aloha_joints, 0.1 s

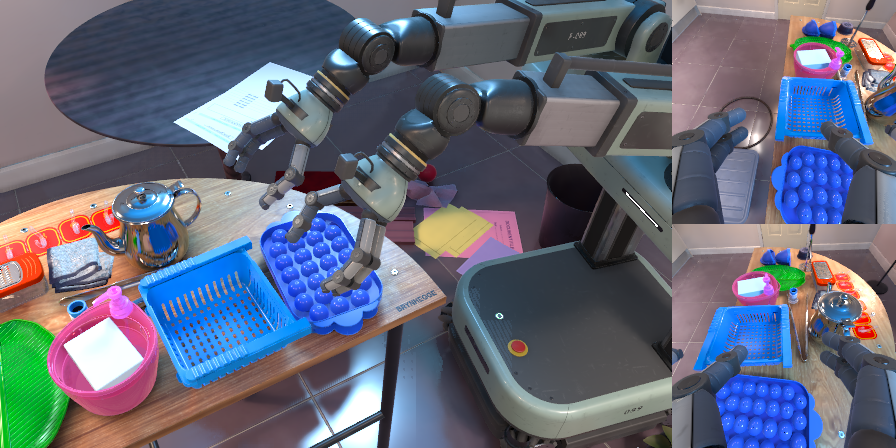R joints -17 101 163 -1 -49 91, 781 58 929, 75 23 -62, 29 -96 0, 82, tips 0 -50 146, 12 50 147, -12 49 146. L joints 1 103 94 -15 -55 109, 729 229 928, 73 22 -65, 29 -96 0, 82, tips 0 50 145, 12 -49 147, -12 -49 147. Torso joints 461. Camera 829 718 1472, -18 -69 -70, -97 26 -1
[0.012, 1.799, 0.094, -0.257, -0.968, 1.903, 0.65, 0.000, 0.050, 0.145, 0.012, -0.049, 0.147, -0.012, -0.049, 0.147, -0.305, 1.759, 0.163, -0.014, -0.853, 1.586, 0.65, 0.000, -0.050, 0.146, 0.012, 0.050, 0.147, -0.012, 0.049, 0.146, 0.461]

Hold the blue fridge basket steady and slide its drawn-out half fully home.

done
